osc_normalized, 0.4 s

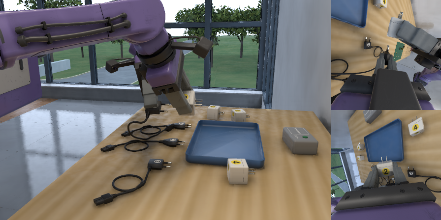R 581 -113 147, 34 52 -78, -6 -82 -57, 39. L 508 -94 128, 17 -81 -56, -6 -58 81, 12. Camera 603 -741 302, -10 96 -27, 100 10 -2

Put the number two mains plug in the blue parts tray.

[0.000, 0.000, 0.000, 0.000, 0.000, 0.000, 0.38, -0.020, 0.001, -0.001, 0.000, 0.000, 0.000, 1.00]
